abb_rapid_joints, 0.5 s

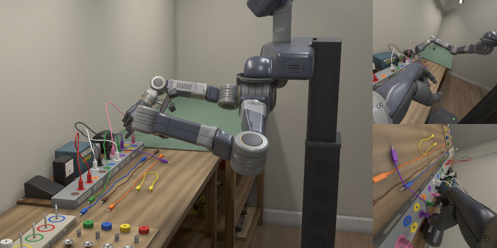R joints 42 66 -66 60 92 -66 -101, 653 -221 96, 56 1 -83, -7 100 -4, 15, tips 15 26 124, 15 68 126, 7 45 69, -10 41 60, -22 40 55. L joints 89 72 -80 97 143 -94 -20, 304 242 242, -56 -60 -56, -63 75 -17, 14, tips 15 -26 124, 15 -67 125, 7 -44 74, -10 -40 66, -21 -39 59. Torso joints 590. Base. Camera -114 1883 681, 24 -94 -24, -97 -24 0
T_ROB_R: MoveAbsJ [42.2,66.5,-65.7,60.2,92.2,-65.7,-101.3], vmax, fine, tool0;
T_ROB_R: g_MoveTo 15.1;
T_ROB_R: Set_thumb [14.8,26.3,123.7];
T_ROB_R: Set_index [15.0,68.3,125.7];
T_ROB_R: Set_middle [6.6,44.5,69.2];
T_ROB_R: Set_ring [-9.9,41.0,60.4];
T_ROB_R: Set_little [-22.0,40.2,55.0];
T_ROB_L: MoveAbsJ [89.4,71.9,-80.2,96.7,142.8,-94.1,-20.0], vmax, fine, tool0;
T_ROB_L: g_MoveTo 14.0;
T_ROB_L: Set_thumb [15.4,-26.3,124.4];
T_ROB_L: Set_index [15.4,-67.0,125.1];
T_ROB_L: Set_middle [6.7,-43.6,74.1];
T_ROB_L: Set_ring [-9.8,-39.8,66.1];
T_ROB_L: Set_little [-21.2,-39.3,59.4];
Set_torso [589.7];
Set_base [0.0,0.0,0.0];

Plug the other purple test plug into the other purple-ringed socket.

T_ROB_R: MoveAbsJ [39.2,75.5,-67.6,59.3,96.2,-80.2,-71.4], vmax, fine, tool0;
T_ROB_R: g_MoveTo 15.4;
T_ROB_R: Set_thumb [14.4,25.6,124.7];
T_ROB_R: Set_index [14.8,67.4,125.6];
T_ROB_R: Set_middle [6.6,44.5,72.8];
T_ROB_R: Set_ring [-9.8,40.2,65.8];
T_ROB_R: Set_little [-21.0,39.2,59.0];
T_ROB_L: MoveAbsJ [89.4,72.0,-80.1,96.7,142.9,-94.1,-19.9], vmax, fine, tool0;
T_ROB_L: g_MoveTo 13.4;
T_ROB_L: Set_thumb [15.5,-26.9,124.3];
T_ROB_L: Set_index [15.3,-67.2,125.1];
T_ROB_L: Set_middle [6.6,-43.9,73.5];
T_ROB_L: Set_ring [-9.9,-39.9,65.6];
T_ROB_L: Set_little [-20.6,-39.3,58.6];
Set_base [0.0,-0.1,0.0];
